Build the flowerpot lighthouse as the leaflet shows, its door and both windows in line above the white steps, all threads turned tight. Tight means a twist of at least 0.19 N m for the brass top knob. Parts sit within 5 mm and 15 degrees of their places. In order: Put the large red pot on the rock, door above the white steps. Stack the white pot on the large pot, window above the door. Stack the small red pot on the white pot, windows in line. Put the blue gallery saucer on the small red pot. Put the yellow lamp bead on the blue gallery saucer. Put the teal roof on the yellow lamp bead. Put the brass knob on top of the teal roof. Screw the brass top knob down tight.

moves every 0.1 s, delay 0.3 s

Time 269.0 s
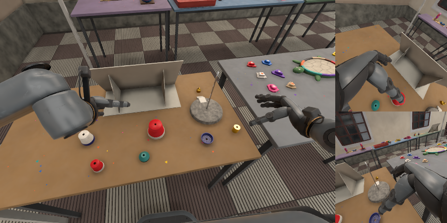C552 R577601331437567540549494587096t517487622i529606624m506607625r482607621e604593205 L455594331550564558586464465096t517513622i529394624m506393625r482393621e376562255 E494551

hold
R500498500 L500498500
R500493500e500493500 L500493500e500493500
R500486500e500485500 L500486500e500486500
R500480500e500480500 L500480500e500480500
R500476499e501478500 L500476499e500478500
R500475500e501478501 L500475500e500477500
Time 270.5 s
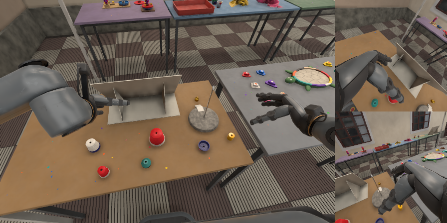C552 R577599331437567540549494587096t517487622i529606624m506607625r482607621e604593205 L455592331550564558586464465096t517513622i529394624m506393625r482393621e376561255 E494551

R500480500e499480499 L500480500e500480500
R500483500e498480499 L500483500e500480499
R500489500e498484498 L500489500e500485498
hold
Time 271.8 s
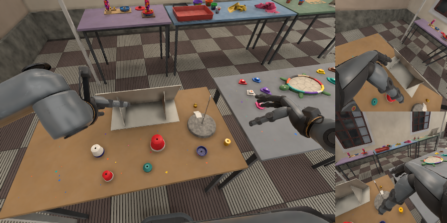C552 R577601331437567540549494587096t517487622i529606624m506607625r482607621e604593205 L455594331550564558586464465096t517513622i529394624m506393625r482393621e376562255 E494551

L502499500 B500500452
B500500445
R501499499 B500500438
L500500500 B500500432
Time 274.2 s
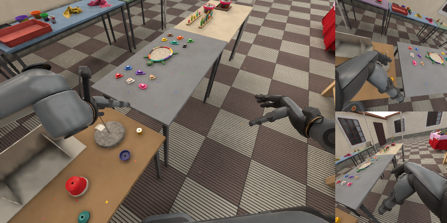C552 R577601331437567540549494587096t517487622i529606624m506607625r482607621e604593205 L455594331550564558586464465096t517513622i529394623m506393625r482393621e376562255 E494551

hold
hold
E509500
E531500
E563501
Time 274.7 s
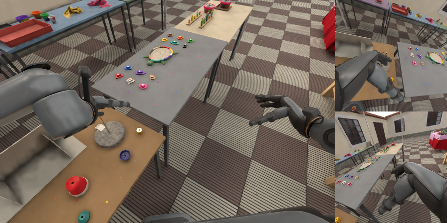C552 R577601331437567540549494587096t517487622i529606624m506607625r482607621e604593205 L455594331550564558586464465096t517513622i529394623m506393625r482393621e376562255 E494551

E595501
E622502
E637502
E640502
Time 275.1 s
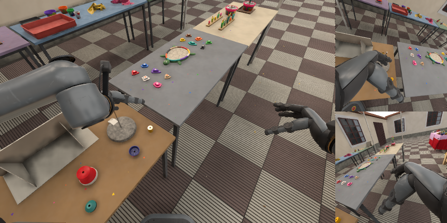C552 R592601317445567550563494577096t517487622i529606624m506607625r482607621e598593188 L472594337559564549580464452096t517513622i529394623m506393625r482393621e381562275 E503551

E631501
E609501
E577501
hold
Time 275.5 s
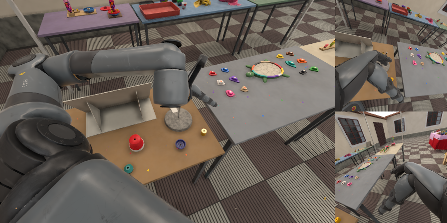C552 R623601261476567571593494537096t517487622i529606624m506607625r482607621e565593146 L528593337576564514546464419096t517513622i529394623m506393625r482393621e418562327 E533552

hold
hold
hold
hold
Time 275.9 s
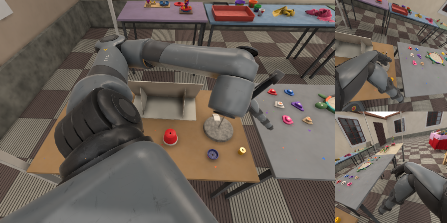C552 R626601210506567574600494497096t517487622i529606624m506607625r482607621e527593127 L568593317575564483510464407096t517513622i529394623m506393625r482393621e463562351 E556552

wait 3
Lr500505501
Lr502527499
Lr505559478
Lr504558453
Lr502533450
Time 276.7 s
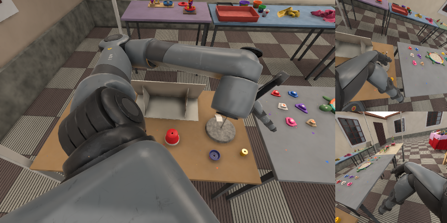C552 R625601209507567574600494496096t517487622i529606624m506607625r482607621e526593126 L569593317575564482509464407096t517513622i529394623m506393625r482397622e464562352 E556552

hold
Lr500500490
Lr500500497
L498502500500498501500t500496501i500504501m500504500r500500498
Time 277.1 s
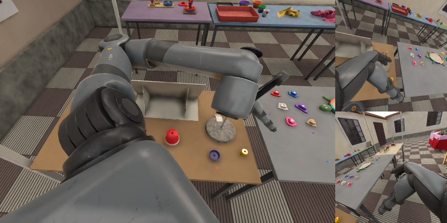C552 R625601209507567574600494496096t517487622i529606624m506607625r482607621e526593127 L569593317575564482509464407096t517513622i529394623m506393625r487460573e464562352 E556552

L492507502501492502500t500493502r500500498
L486511503502486503500t500501500m500501500r500500499
L479514505503481505500t500499500m500502500e517507500
L474514507503477506500e520499502
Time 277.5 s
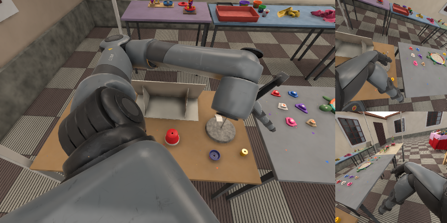C552 R625601209507567574600494496096t517487622i529606624m506607625r482607621e526593126 L568594317575565485512464408096t517511623i529397624m506395625r487460567e465562352 E556552

L470512508503474507500e523491504
L469509509502473508500e526478505
L470505511501474509500e526458505
L470502514500474509500e522449503
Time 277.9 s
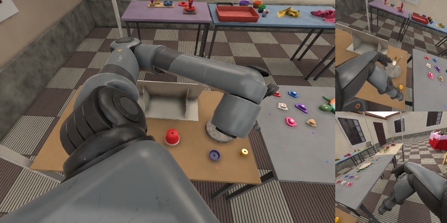C552 R625601209507567574600494496096t517487622i529606624m506607625r482607621e526593127 L558600320570570510542470415094t517509623i529398625m506398625r487460566e471564352 E556552

L469501515499473508500e513455499
L468500515498472508500e506467497
L469500515497472509500e499476498
L469500516496473508500e492483497
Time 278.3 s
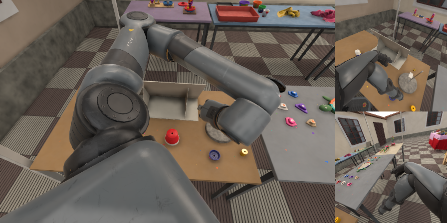C552 R625601209507567574600494496096t517487622i529606624m506607625r482607621e526593127 L544603326552578536575478438094t517508623i529398625m506398625r487460566e480549354 E556552

L470501516496473507500e485490499
L470503516495473507500e482493499
L470507517494473507500e483490497
L471512517494473506500e482490497
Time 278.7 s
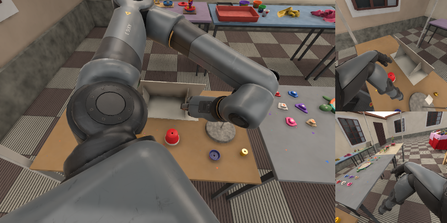C552 R625600209507567574600494496096t517487622i529606624m506607625r482607621e526593127 L531603333528583548594486469094t517508623i529398625m506398625r487460566e480537353 E556552

L472522516494474504500e482499498
L475534514494477503500e486508500
L484547510496485502500e500517503
L493554505498493501500e514522504
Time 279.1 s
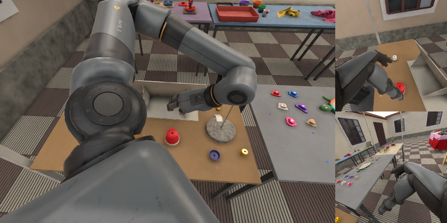C552 R625601209507567574600494496096t517487622i529606624m506607625r482607621e526593127 L517606340499588547599495511094t517508623i529398625m506398625r487460566e472533352 E556552

L498558502499497501500
L501557500
L501557499
L500556500
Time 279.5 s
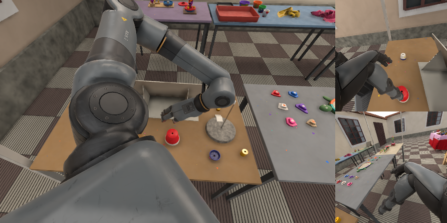C552 R625600209507567574600494496096t517487622i529606624m506607625r482607621e526593126 L508629344485591539593500536094t517508623i529398625m506398625r487460566e472539353 E556552

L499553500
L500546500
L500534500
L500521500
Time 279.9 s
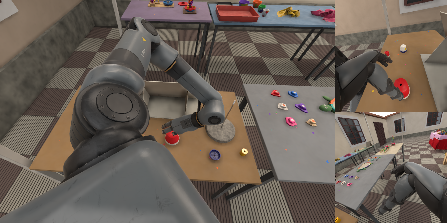C552 R625600209507567574600494496096t517487622i529606624m506607625r482607621e526593127 L508651344484591539593501536094t517508623i529398625m506398625r487460566e481553354 E556552

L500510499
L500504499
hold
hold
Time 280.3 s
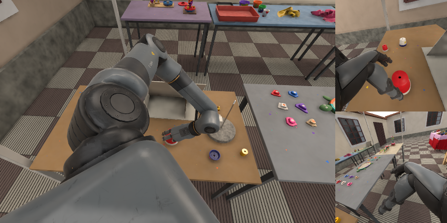C552 R625600209507567574600494496096t517487622i529606624m506607625r482607621e526593126 L508668344484591539593501536094t517508623i529398625m506398625r487460566e486563352 E556552

L488499509
L475499518
L472500519
L476500515
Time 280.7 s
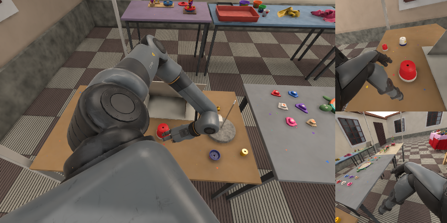C552 R625600209507567574600494496096t517487622i529606624m506607625r482607621e526593126 L508668344485591539593500536094t517508623i529398625m506398625r487460566e486564352 E556552

L486500510
L495500504
hold
L500500500
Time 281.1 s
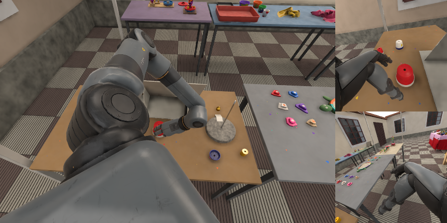C552 R625600209507567574600494496096t517487622i529606624m506607625r482607621e526593126 L497668352485591539593500536094t517508623i529398624m506398625r487460566e478560353 E556552

hold
hold
L494500505
L488500510
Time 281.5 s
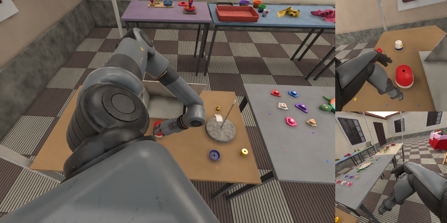C552 R625600209507567574600494496096t517487622i529606624m506607625r482607621e526593127 L496668353485591539593500536094t517508623i529398625m506398625r487460566e477559353 E556552

L486499510
L488499508
L492500504
L497500502
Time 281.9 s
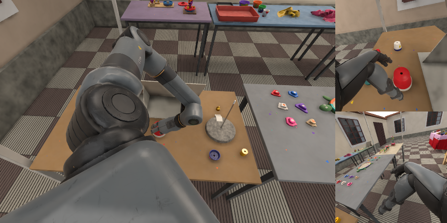C552 R625600209507567574600494496096t517487622i529606624m506607625r482607621e526593126 L494668355485591539593500536094t517508623i529398625m506398625r487460566e475558353 E556552

hold
L500500500
hold
hold
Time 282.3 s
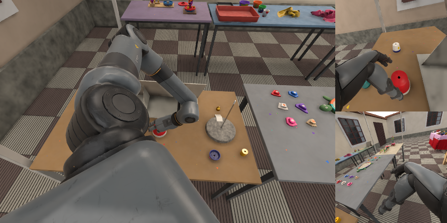C552 R625600209507567574600494496096t517487622i529606624m506607625r482607621e526593126 L490668357485591539593500536094t517508623i529398625m506398625r487460566e473557353 E556552

L500500500
L500501500t500495501i500504500m500503500
L498506501t500493501i499506500m500505500
L496513502m500505500
L495518505t500495500i500505500m500505500
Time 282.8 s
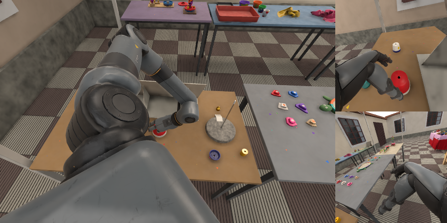C552 R625600209507567574600494496096t517487622i529606624m506607625r482607621e526593126 L490668357485591539593500536093t517508623i529398625m506398625r487460566e473557353 E556552

L496520507i499506500m500505500
L497519508t500497500m500505500
L497517507t500496500i499505500m500505500
L498512505t500496500i499505500m500505500
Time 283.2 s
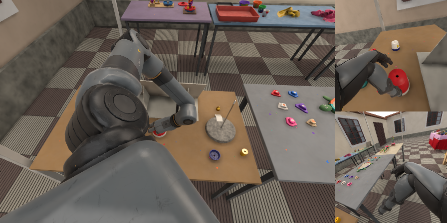C552 R625600209507567574600494496096t517487622i529606624m506607625r482607621e526593127 L488674359485591539593500536078t517500624i528406625m506405624r487460566e474560353 E556552

L499507503t500496500i499505500m500505500
Lt499496500i499505500m500505500
Lt499496500i500505500m500505500
Lt500501500i500505500m500505500
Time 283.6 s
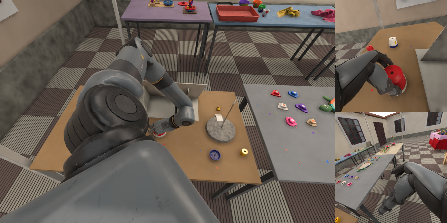C552 R625600209507567574600494496096t517487622i529606624m506607625r482607621e526593126 L487681361485591539593500536067t517496624i527413625m506411624r487460566e476565352 E556552

Li500501500m500501500
Lt501488500i500505500m500505499r500500499
Lt501473497i499510499m500510498r500500497
Lt502464494i499515498m500515497
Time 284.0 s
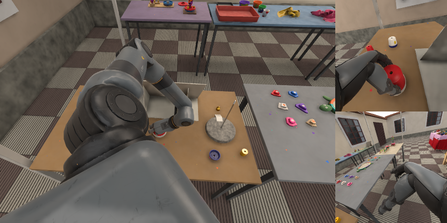C552 R625600209507567574600494496096t517487622i529606624m506607625r482607621e526593126 L487681361485591539593500536062t517495624i527418625m506416625r487460566e476566352 E556552

Lt502467495i499516498r500500497
Lt502466493i499519497m500518496r500500497
Lr500500497
Lr500500497
